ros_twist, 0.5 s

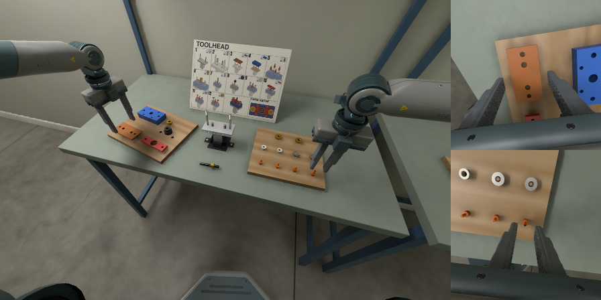R 485 -289 925, -1 0 -100, -24 -97 0, 30. L 676 432 919, -1 0 -100, 89 -47 -1, 76. Base. Head 2 49. Camera 133 3 1401, 65 2 -76, 3 -100 0

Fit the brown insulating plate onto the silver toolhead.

right_twist: {linear: {x: 0.000, y: 0.000, z: 0.000}, angular: {x: 0.00, y: 0.00, z: 0.00}}
right_gripper: {position: 0.030}
left_twist: {linear: {x: 0.000, y: 0.001, z: -0.046}, angular: {x: 0.00, y: 0.00, z: 0.00}}
left_gripper: {position: 0.076}
cmd_vel: {linear: {x: 0.000, y: 0.000}, angular: {z: 0.000}}
head: {pan: 0.00, tilt: 0.00}
